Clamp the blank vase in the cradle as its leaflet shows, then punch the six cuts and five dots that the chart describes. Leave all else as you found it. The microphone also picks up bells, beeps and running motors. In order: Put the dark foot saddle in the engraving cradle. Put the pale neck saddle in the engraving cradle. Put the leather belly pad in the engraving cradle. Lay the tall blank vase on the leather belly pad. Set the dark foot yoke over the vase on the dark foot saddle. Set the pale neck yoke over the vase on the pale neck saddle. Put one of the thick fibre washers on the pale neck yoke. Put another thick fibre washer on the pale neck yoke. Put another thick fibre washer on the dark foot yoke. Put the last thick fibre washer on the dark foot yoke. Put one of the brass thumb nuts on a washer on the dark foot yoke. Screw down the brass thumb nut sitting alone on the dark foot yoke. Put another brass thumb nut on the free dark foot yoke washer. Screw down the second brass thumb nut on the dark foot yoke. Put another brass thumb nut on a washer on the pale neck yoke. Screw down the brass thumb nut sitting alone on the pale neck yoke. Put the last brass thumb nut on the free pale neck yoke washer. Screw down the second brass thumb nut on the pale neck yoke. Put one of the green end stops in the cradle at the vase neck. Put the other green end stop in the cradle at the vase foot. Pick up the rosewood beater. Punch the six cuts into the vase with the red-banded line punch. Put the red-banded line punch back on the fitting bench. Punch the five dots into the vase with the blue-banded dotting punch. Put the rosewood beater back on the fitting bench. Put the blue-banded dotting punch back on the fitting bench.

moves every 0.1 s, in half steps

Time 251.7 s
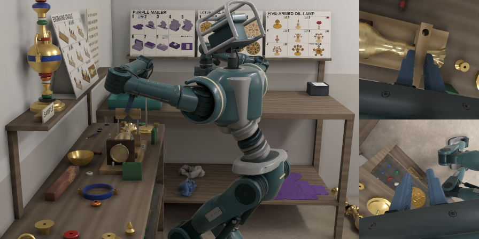C515 R534623837501600499585499448023e601593856 L445626750466594501503500600015e444580677

hold
hold
L499510498
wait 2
L500508500
hold
L500508497
hold
L499508496
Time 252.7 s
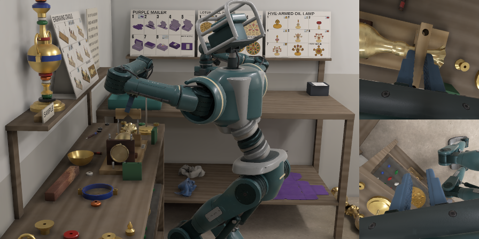C515 R534623837501600499585499448023e601593856 L445626750466594502503499600015e444580677

L497508497
hold
L497508500
hold
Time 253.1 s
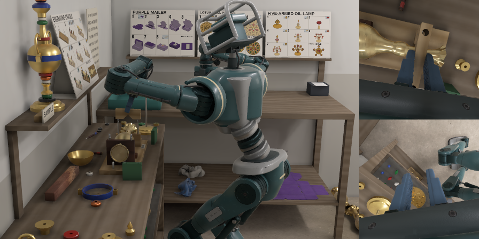C515 R534623837501600499585499448023e601593856 L445626750467594502504500600015e444580677

hold
L499508498499502498500
hold
L500508500499502498500
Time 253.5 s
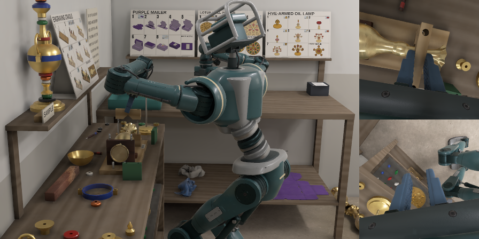C515 R534623837501600499585499448023e601593856 L445627750466594501505500600015e444580677

L498506501500502497500
L498508501
L500508500
L500510500499500498500
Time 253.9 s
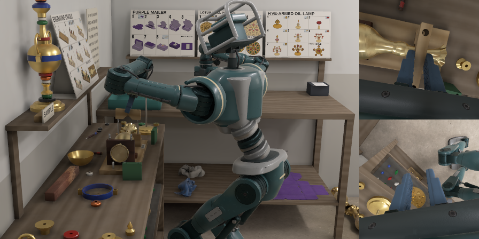C515 R534623837501600499585499448023e601593856 L445627750467594502505500600015e444581677

L497508500
L499508498
hold
hold
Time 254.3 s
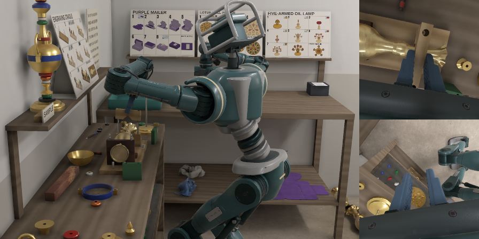C515 R534623837501600499585499448023e601593856 L445627750466594501505500600015e444581677

L500508500
L500510500499502498500
hold
L499510498
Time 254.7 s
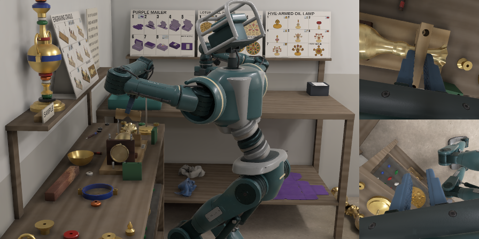C515 R534623837501600499585499448023e601593856 L445628750466594501506501600015e444581677

hold
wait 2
L500500500500500500500
hold
hold
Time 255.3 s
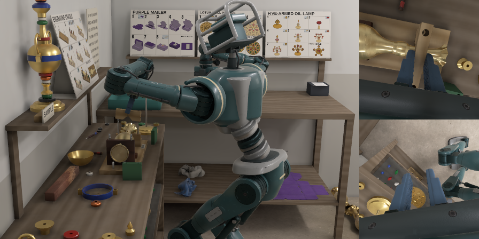C515 R534623837501600499585499447023e601593856 L445628750466594501506501600015e444581677

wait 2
L498502501
L500512500502496499500
L500526500502494499500
L498542501502496499500
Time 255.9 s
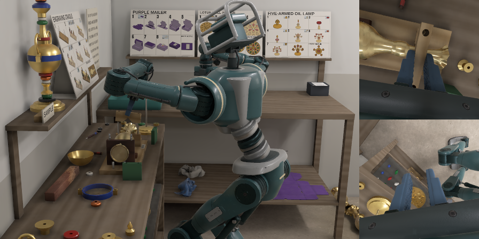C515 R533623837501600499585499448023e601593856 L445631750467594501503500600015e444582677

L500546500
L502550499
L503548500
L504536499
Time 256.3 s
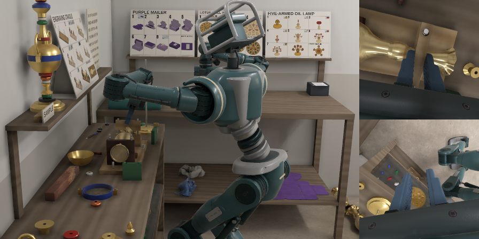C515 R533623837501600499585499448023e601593856 L445640750466594501503500600015e443586677

L506524500
L506518500
L506518500
L506512500
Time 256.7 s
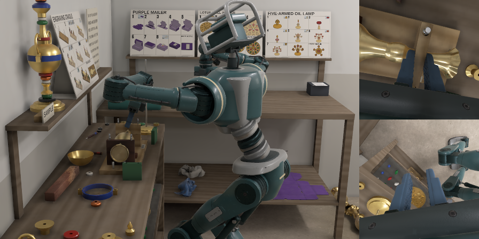C515 R533623837501600499585499448023e601593856 L445643750466594501503500600015e442588677

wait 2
L504508499
L504512499499500498500
L506518500
L506522500
L500500500499500498500
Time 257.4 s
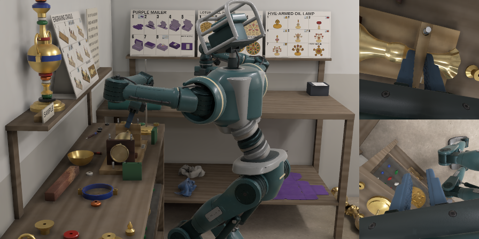C515 R534623837501600500585499448023e601592856 L445643750465594501502500600016e442589677

L503500500
L503498500500500497500
L503500500
hold
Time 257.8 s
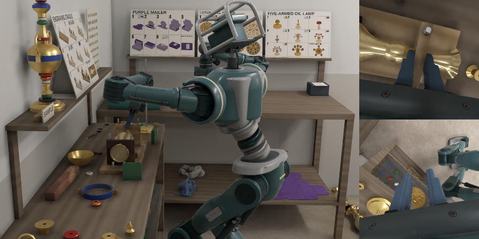C515 R534623837501600499585499447023e601593856 L445643750466594501502500600015e442589677

hold
L503500500500500497515
L506500500500500497511
L503498500
hold
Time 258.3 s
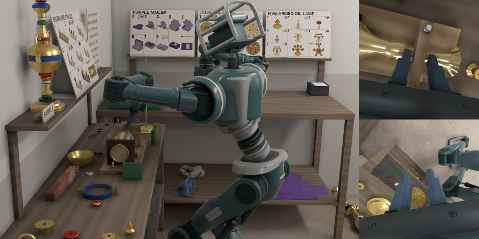C515 R534623837501600499585499448023e601593856 L445643750467594501502500600026e442589677

L498496501
L500480500
L500460500
L500438497500502500500
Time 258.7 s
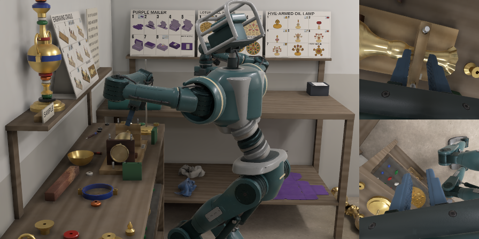C515 R534623837501600499585499448023e601593856 L445639750467594501502500600026e443587677

L500428487499504498500
L502440456498514491500
L505462427494522484500
L508480408494528481500
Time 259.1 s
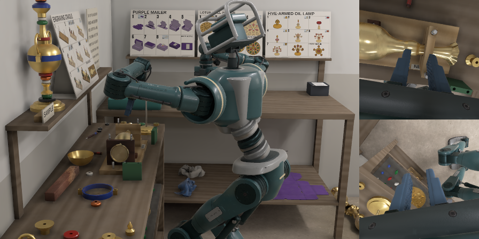C515 R534623837501600499585499448023e601593856 L446627742473596502512501599026e445584667

L508488406494530481500
L509492403493530480500
L509492403493530480500
L508490406493530480500
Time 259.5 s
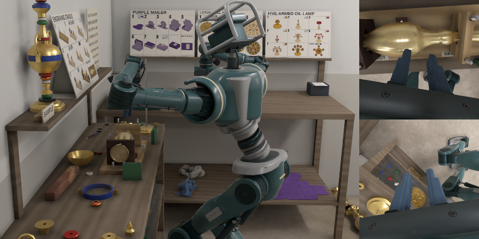C515 R534623837501600499585499448023e601593856 L448625722487599503533502594026e452588647

L508490408494528481500
L507492420494524484500
L506494437494520487500
L505496456497514490500
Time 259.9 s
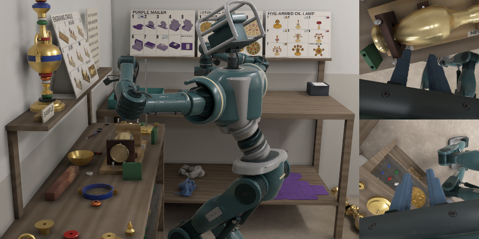C515 R534623837501600499585499448023e601593856 L449623705498600501550500587026e461593634

L502498472498508494500
hold
hold
hold
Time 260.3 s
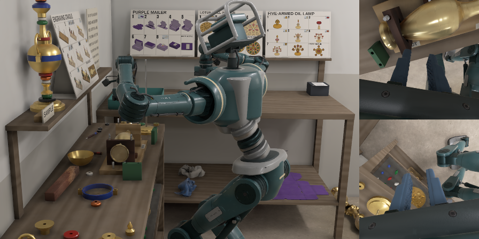C515 R534623837501600499585499447023e601593856 L450623701501600500553499585026e463593632

L500500500
B500499501
B502495509
B506487523
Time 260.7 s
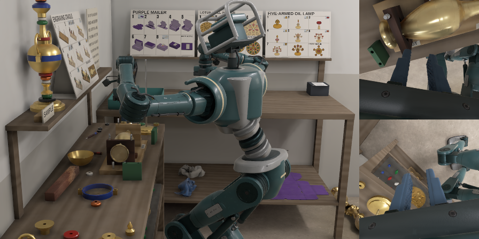C515 R532623838501600500586499449023e601593857 L450623701501600500552500586026e463593632

B510479538
B513473549
B515470555
B515470555
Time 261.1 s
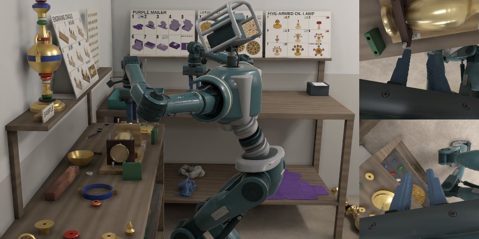C515 R517623846501600500592499462023e584593873 L456623698501600500539500592026e478593632

B513473549
B510478540
B506486526
B503493513
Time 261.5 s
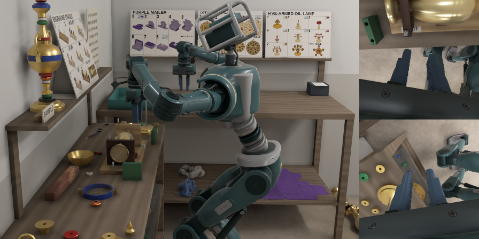C515 R506623850501600500596499471023e568593885 L461623697501600500529500596026e491593633

B501495510
B502489519
B503480535
B505472546
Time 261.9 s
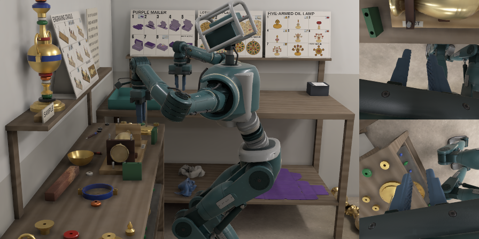C515 R500623851501600500598499478023e560593890 L465623695501600500522500597026e498593634

B506468553
B506468553
B505470551
B504475543
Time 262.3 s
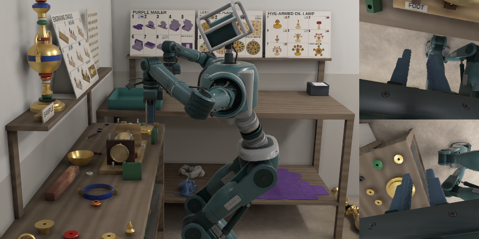C515 R487623855501600500600499493023e540593902 L476623695501600500507500600026e517593639

B503483531
B502491516
hold
hold
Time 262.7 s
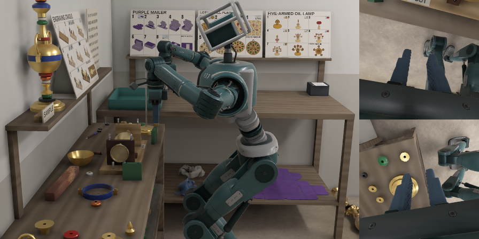C515 R483623855501600500600499497023e532593905 L478623695501600500503500600026e524593641

hold
hold
hold
R486510499500500503515
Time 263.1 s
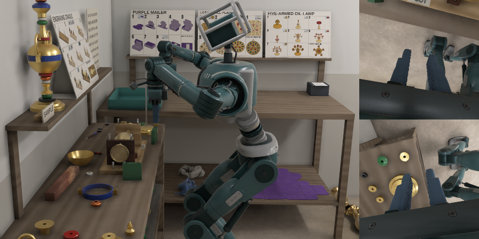C515 R483623855501600500600499497023e532593905 L478623695501600500503500600026e524593641

R467522499
R446534499500498506500
R431542499501498510500
R418546500502500511500
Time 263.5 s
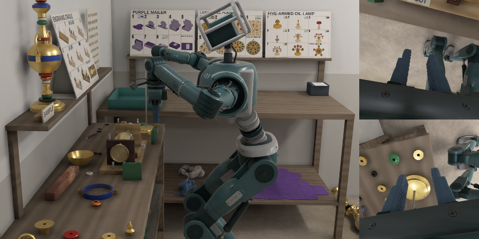C515 R471630854496600500600504498038e528593904 L478623695501600500503500600026e524593641

R409550502502500511500
R405550503500500513500
R405550503500500513500
R402550503500500513500e453504480
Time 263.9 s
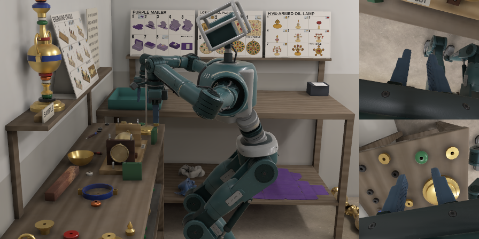C515 R451641855489599501599511498038e518595900 L478623695501600500503500600026e524593641

R402550503500500513500
R403548504499500514500
R405550503500500513500
R406546504500500513500
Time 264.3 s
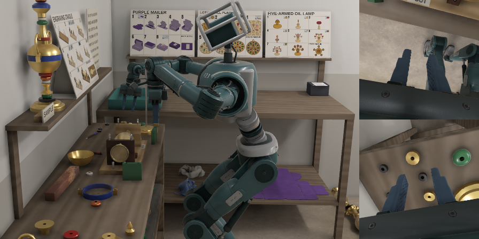C515 R431651855481598501598519498038e507597895 L478623695501600500503500600026e524593641

R409544502500500513500
R420540503500500513500
R436532502501500510500
R454522502
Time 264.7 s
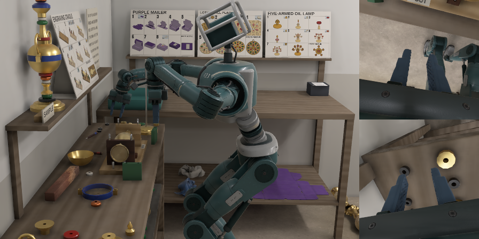C515 R416659856474597501597526498038e499601888 L478623695501600500503500600026e524593641

R472512501500500506500
R486506499
R494502500
hold
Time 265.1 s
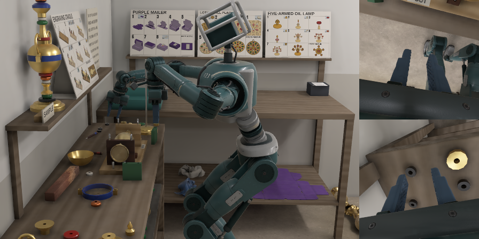C515 R413660856472596501596528498038e497602886 L478623695501600500503500600026e524593641

hold
R487512498500500494500
R474524494501502489500
R469530492500502484500
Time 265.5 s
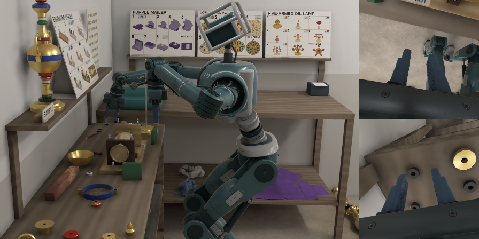C515 R410663855478597501597522497038e493603883 L478623695501600500503500600026e524593641

R474526494500500484500
R483520496500500484500
R489516496500500484500
R493514498500500482500
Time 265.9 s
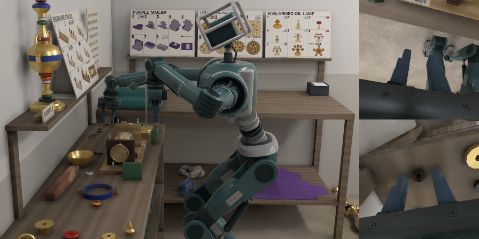C515 R406668854490599500599510497038e485605873 L478623695501600500503500600026e524593641

R497514500500500482500
R500514500500500484500
R500512500499500490500
R502508499500500494500
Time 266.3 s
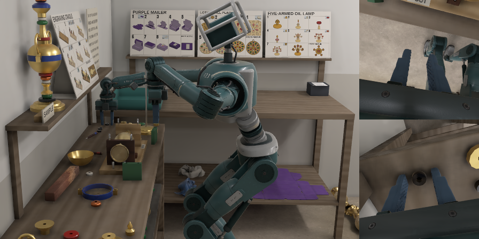C515 R406670854500600500600500497038e481607864 L478623695501600500503500600026e524593641

hold
R500502500
R500502500500500500461
hold
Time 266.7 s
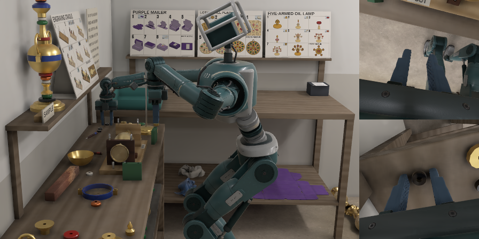C515 R406670854500600500600500497029e480607864 L478623695501600500503500600026e524593641

hold
hold
hold
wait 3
R500486500500500503500
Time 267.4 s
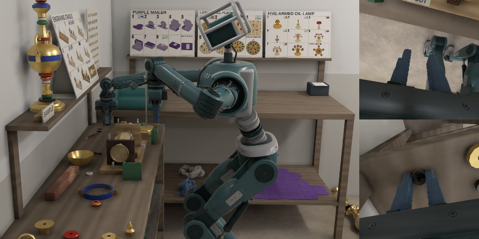C515 R406670854500600500600500497021e480607864 L478623695501600500503500600026e524593641

R500472500500500506500
R498474501500500513500
R500486500501500520500
R506496500500500521500
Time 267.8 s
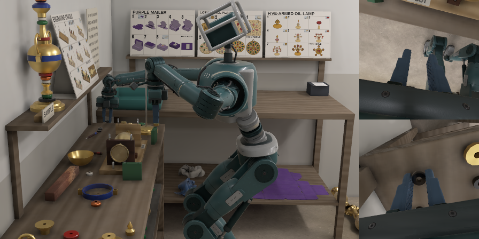C515 R406666854491600501600509497021e484605871 L478623695501600500503500600026e524593641

R510494499499500517500e531490545
R516484500500500516500
R523468499500500516500
R540450497499498514500
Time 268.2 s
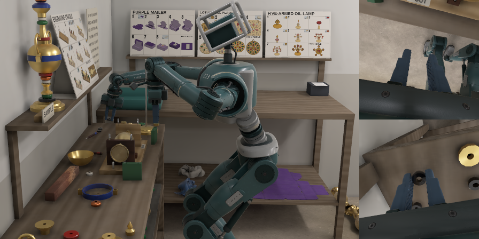C515 R409663854479598501598521497021e491602881 L478623695501600500503500600026e524594641

R558438497499498511500
R580442497501498507500
R595456497500496503500
R605464496499496498500
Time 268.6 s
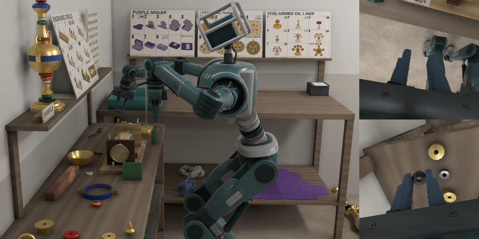C515 R425651853472596501596528499021e504598893 L478623695501600500503500600026e524594641

R608466497499496496500
R607466498499496496500
R601468498500496497500e567492532
R590470497500496497500e563490527
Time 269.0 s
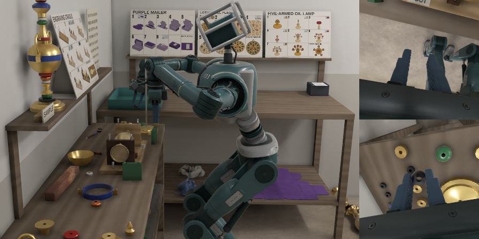C515 R447644853473596500596527502021e519597901 L478623695501600500503500600026e524594641

R572476498
R551486498
R533490498
R516494500
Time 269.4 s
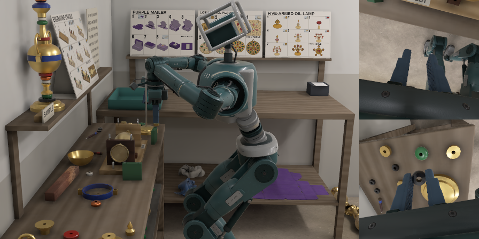C515 R458641852473596499596527503021e527596904 L478623695501600500503500600026e524593641

hold
hold
R498500501500498500500
hold
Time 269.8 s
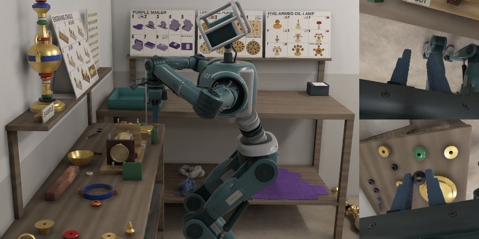C515 R459640853474596499596526503021e527596904 L478623695501600500503500600026e524593641

hold
B499501500
B491505500
B478512499
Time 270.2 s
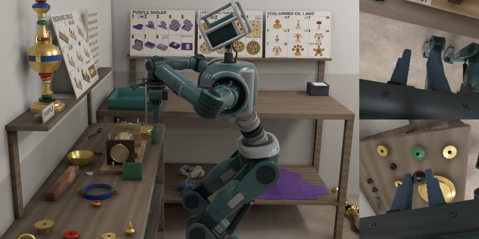C515 R460641852474597499597526503021e529596904 L480623694501600500503500600026e525593641

R503498497 B464519499
B458523499
B460522500
B469516500
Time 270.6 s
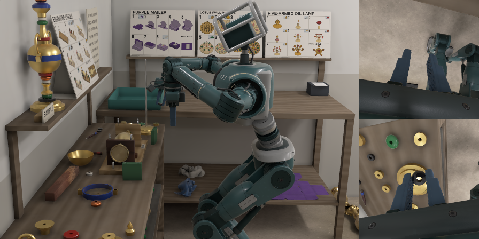C515 R477640842474596499596526503021e544596895 L496623684501600500503500600026e540593632

B484508500
hold
hold
hold
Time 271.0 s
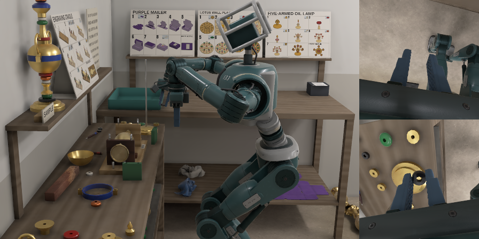C515 R479640841474597499596526503021e548596892 L498623683501600500504500600026e544593630

hold
hold
hold
R497498481502494499500
R494496463502488499500
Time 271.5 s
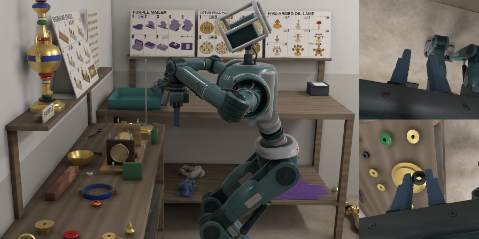C515 R479640840474597499596526505021e547596892 L498623683501600500504500600026e544593630

R487494440502482496500
R484490424503476495500
R481488408505470493500
R482488399505468493500
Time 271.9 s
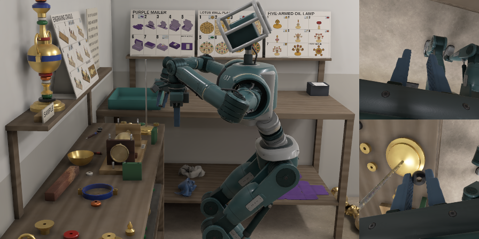C515 R476638825478597497595522521021e533594886 L498623683501600500504500600026e544593630

R481488395503466492500e411474437
R481488395502466493500
R481486398503466495500
R482488397503466495500
